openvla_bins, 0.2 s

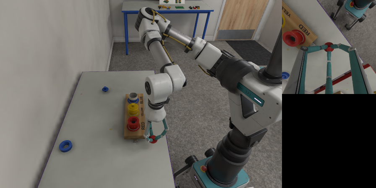R 54 195 786, -1 76 64, 36 60 -71, 11, tips 0 -12 199, 11 6 199, -11 6 199. Base. Camera 745, 0 -76 -65

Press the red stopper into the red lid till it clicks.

105 101 142 128 128 128 1 128 128 128 128 128 128 128 128 128 128 128 128
